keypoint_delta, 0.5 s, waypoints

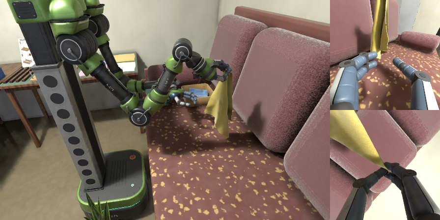R 247 338 794, 81 32 49, -16 -67 72, 0, tips 0 -4 146, 12 5 148, -12 3 147. L 115 558 916, 68 11 -73, -73 0 -68, 34, tips 0 26 145, 12 -25 147, -12 -25 146. Base. Camera 1454, -3 55 84, 100 5 0

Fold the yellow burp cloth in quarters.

R528498473452505560444505556t500514493i500487494m500489495 L509500480468501483484501478t500500500i500499500m500500500 B500500500
